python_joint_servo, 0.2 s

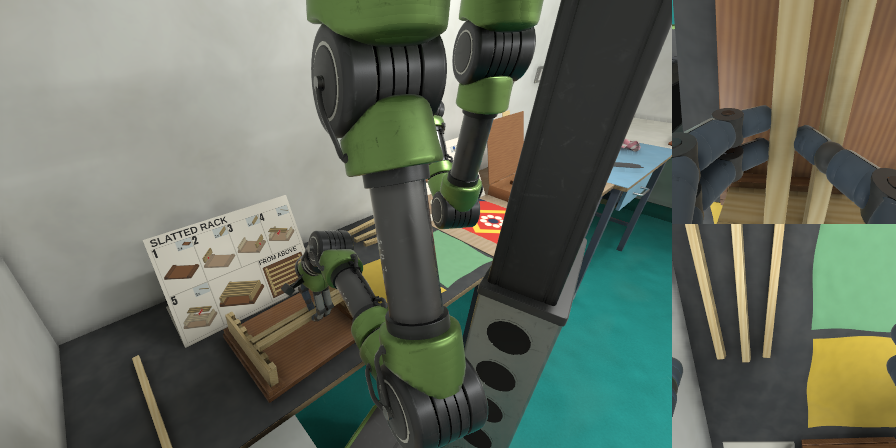R joints 47 0 131 23 -96 153, 369 -468 275, 0 0 -100, -98 18 0, 126, tips 0 -75 146, 12 74 147, -12 74 147. L joints -32 -33 129 -14 -58 -158, 295 115 118, 0 0 -100, 97 -22 0, 11, tips 0 14 145, 12 -14 146, -12 -14 146. Torso joints 716. Base. Camera -137 575 734, 53 -68 -51, -80 -61 -2
right.servo_j([0.820, -0.006, 2.290, 0.399, -1.680, 2.668])
right.gripper.move(0.126)
right.move_thumb(0.000, -0.075, 0.146)
right.move_index(0.012, 0.074, 0.147)
right.move_middle(-0.012, 0.074, 0.147)
left.servo_j([-0.555, -0.583, 2.254, -0.249, -1.010, -2.752])
left.gripper.move(0.011)
left.move_thumb(0.000, 0.014, 0.145)
left.move_index(0.012, -0.014, 0.146)
left.move_middle(-0.012, -0.014, 0.146)
torso.move(0.716)
base.move(0.000, 0.000, 0.000)

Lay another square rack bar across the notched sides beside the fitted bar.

left.servo_j([-0.574, -0.550, 2.237, -0.277, -1.068, -2.739])
left.gripper.move(0.000)
left.move_thumb(0.000, 0.002, 0.140)
left.move_index(0.012, -0.003, 0.143)
left.move_middle(-0.012, -0.004, 0.143)
